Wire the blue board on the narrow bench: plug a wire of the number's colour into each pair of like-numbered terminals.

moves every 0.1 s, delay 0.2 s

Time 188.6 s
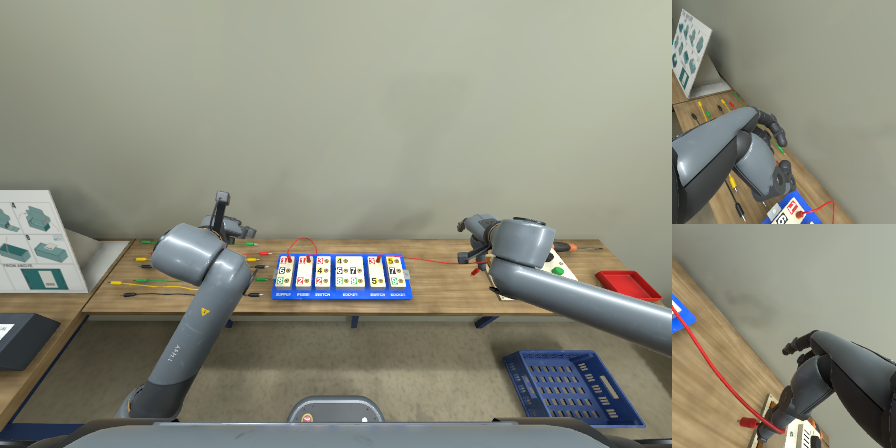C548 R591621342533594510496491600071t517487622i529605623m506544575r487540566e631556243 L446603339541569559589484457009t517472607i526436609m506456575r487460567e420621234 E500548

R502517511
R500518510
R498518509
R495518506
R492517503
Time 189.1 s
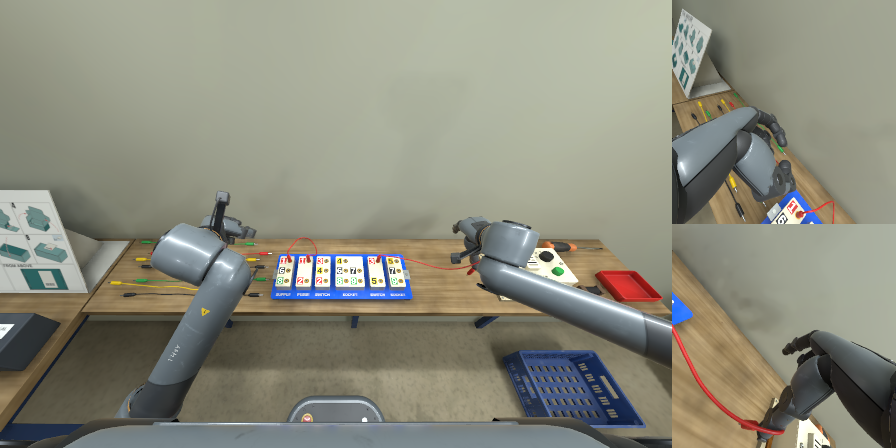C548 R592629347533594509496491600071t517487622i529605623m506544575r487540566e629567246 L446603339541569559589484457009t517472607i526436609m506456575r487460567e420621234 E500548

R489517500
R487516499t500503501i499492502
R487516497t500508502i499487502
R487515497t500511501i499485498
R487515497t500510501i499489495
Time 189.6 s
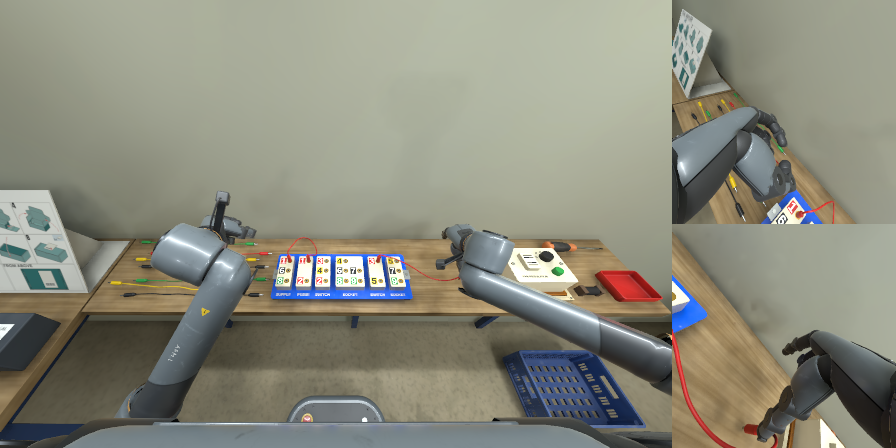C548 R587638348533594510496491600070t517487622i529603624m506544575r487540566e626577249 L446603339541569559589484457009t517472607i526436609m506456575r487460567e420621234 E500548

R487515498t500510498i500490489
R487515498t500511492i499488486
R489513498t500513486i499489490e495509503
R493508499t500511486i499490495
Rt500510491i499491499
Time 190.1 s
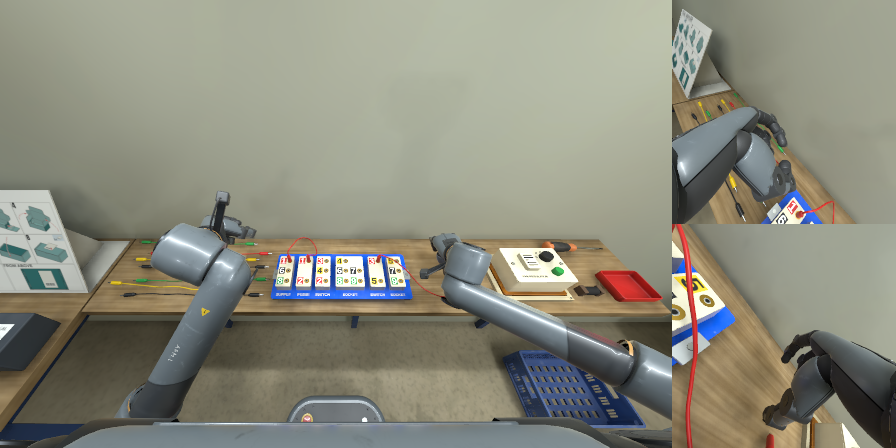C548 R580646347533594510496491600040t517505621i527580614m506544575r487540566e623586250 L446603339541569559589484457009t517472607i526436609m506456575r487460567e420621234 E500548

R500500499t500510497i500495500
Rt500511499i500495500
Rt500502500i500499500m500500499
Rt500498499i500498499m500500497r500501498
Rt500499500i500498500m500499500r500501500
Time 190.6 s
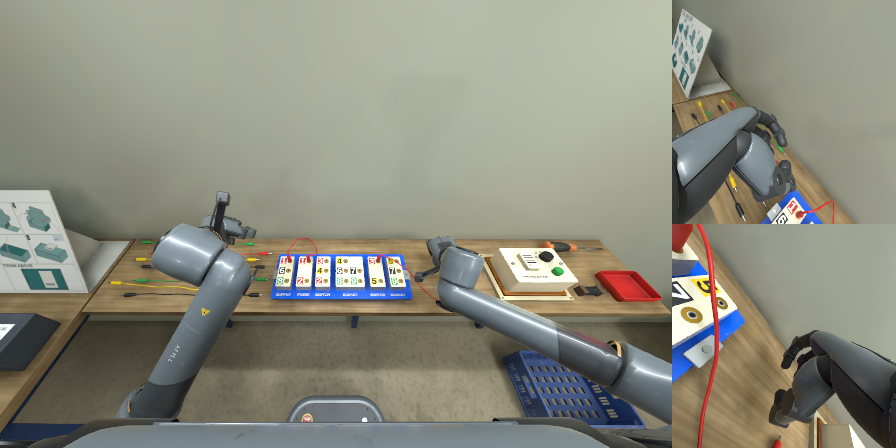C548 R578648347533594510496491600017t517523608i526568609m506544575r487540566e622587250 L446603339541569559589484457009t517472607i526436609m506456575r487460567e420621234 E500548

Rt500503500m500500501r500500501
Rt500504500
Rt500505500i500499500
Rt500501499i500498499m500500499r500500499
Rt500500499i500498499m500500497r500500498
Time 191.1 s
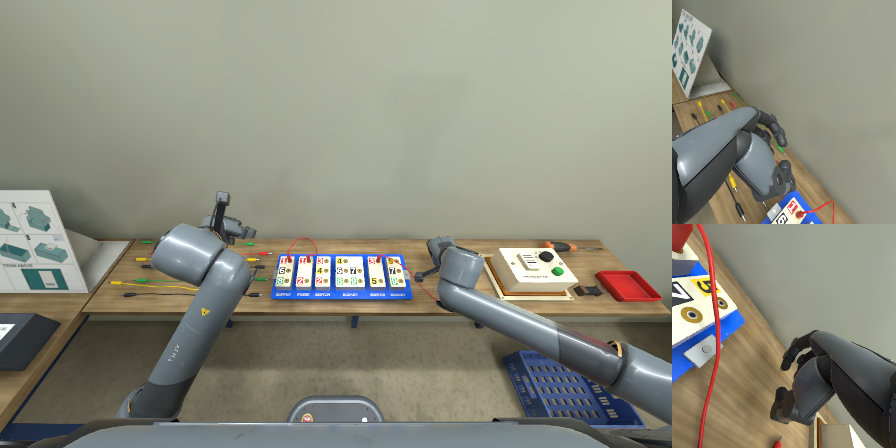C548 R578648347533594510496491600013t517525608i526565609m506544575r487540567e622587250 L446603339541569559589484457009t517472607i526436609m506456575r487460567e420621234 E500548

Rt500501500i500499500m500499500r500501500
Rt500501500i500499500m500500499r500500499
Rm500500499r500500499
Ri500501500m500500501r500500501
Rt500501500m500500502
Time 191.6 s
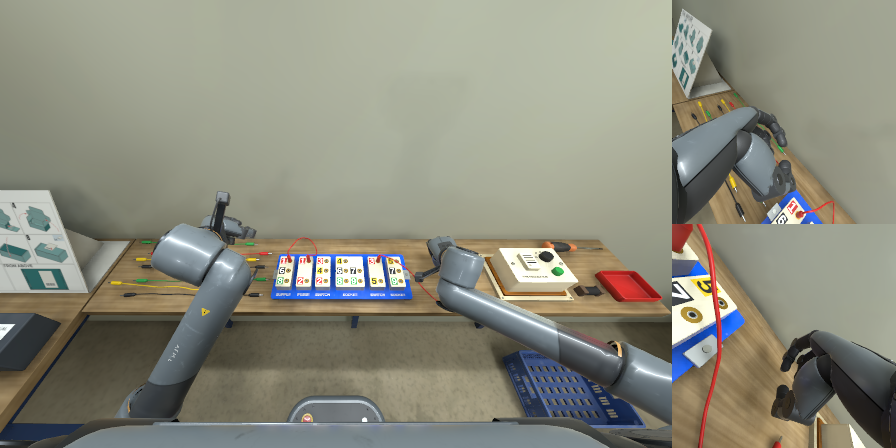C548 R578648347533594510496491600009t517527607i525563609m506543574r487541566e622587250 L446603339541569559589484457009t517472607i526436609m506456575r487460567e420621234 E500548

hold
hold
hold
hold
hold
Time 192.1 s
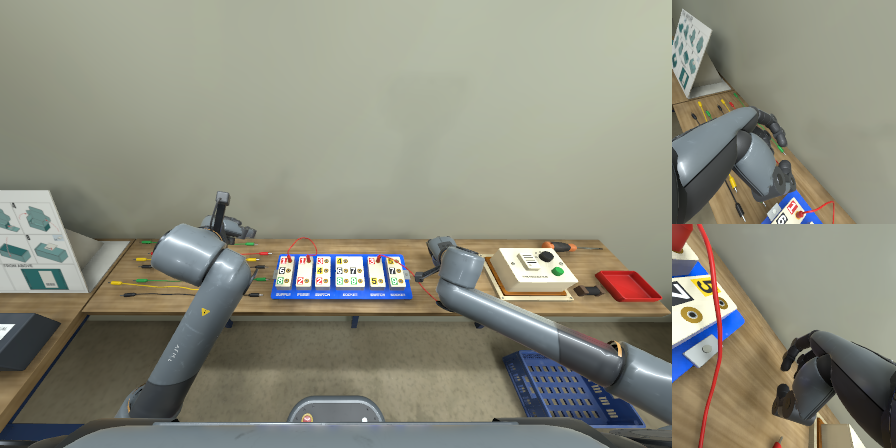C548 R578648347533594510496491600009t518528607i526564609m506544575r487541567e622587250 L446603339541569559589484457009t517472607i526436609m506456575r487460567e420621234 E500548

hold
hold
hold
hold
hold
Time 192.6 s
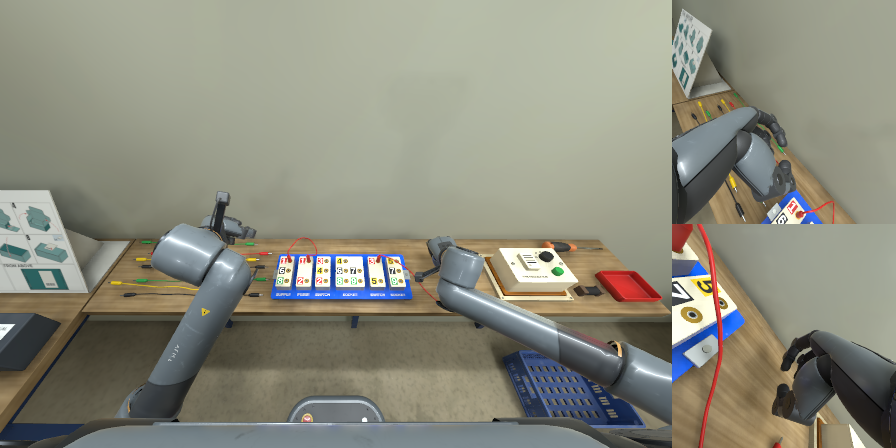C548 R578648347533594510496491600009t518528607i526564609m506544575r487541567e622587250 L446603339541569559589484457009t517472607i526436609m506456575r487460567e420621234 E500548

hold
hold
hold
hold
R503498497501496499500t500499500i500502500
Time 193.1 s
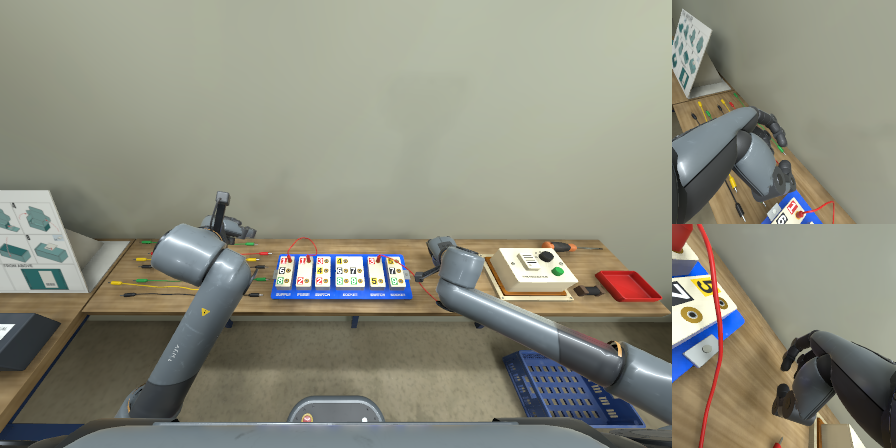C548 R578648347533594510496491600009t518528607i526564609m506544575r487541567e622587250 L446603339541569559589484457009t517472607i526436609m506456575r487460567e420621234 E500548

R507494493501492498500t499497500i500503500
R512490488502487496500
R516487484504483495500t500498500
R519485481504480494500
R520483479504477493500
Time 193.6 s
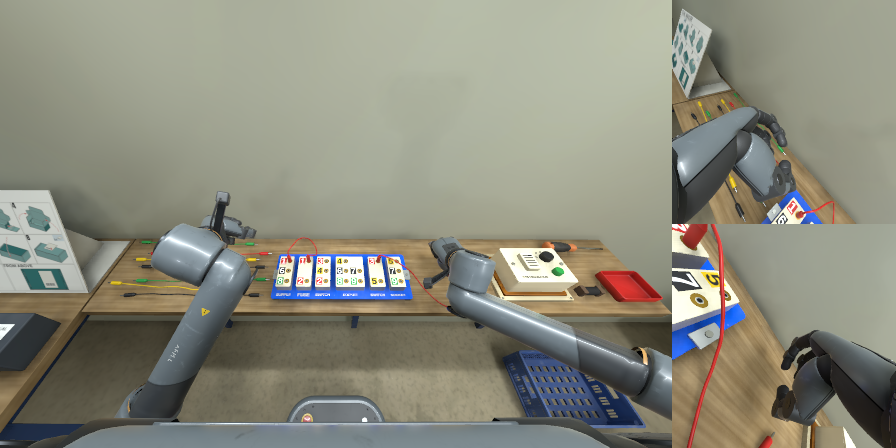C548 R581646344534593515485489598012t517526607i526567609m506544575r487541567e626580246 L446603339541569559589484457009t517472607i526436609m506456575r487460567e420621234 E500548

R519483480504478493500
R516486482503480494500
R512490487502485496500
R508494491501490497500e498483490
R506497495501495498500e499492493
